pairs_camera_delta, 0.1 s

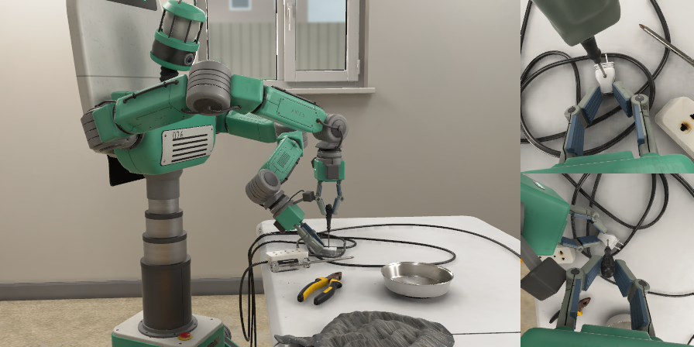R 180 96 1430, 1 99 15, 100 -2 9, 16. L 155 193 1455, 68 73 -4, -22 15 -96, 17. Base. Camera 1168, -1 -99 -15

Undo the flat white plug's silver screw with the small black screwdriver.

R: position x=+1 y=+3 z=+0 rotation rx=-0.2 ry=-28.2 rz=-4.2 grip=-9 | L: position x=+0 y=+0 z=+0 rotation rx=+0.0 ry=+0.0 rz=-0.1 grip=-7 | base forward=+0 left=+0 turn_left=+0.0
